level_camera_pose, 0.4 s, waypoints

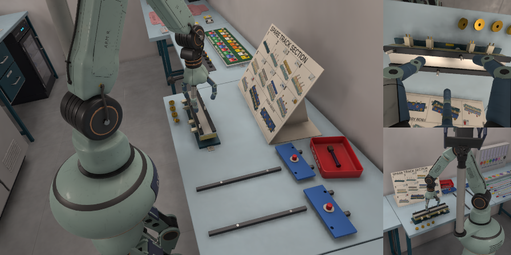R -46 574 858, 1 100 0, 22 0 98, 99, tips 0 -56 147, 55 31 145, -47 28 147. Base. Camera 677, -8 63 77, 99 13 0
R488643465501600500522500598099t500500500i500500500m500500500 B500500500

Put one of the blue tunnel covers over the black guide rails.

R494638458501600500522500598097t500499500i495498502m499501500
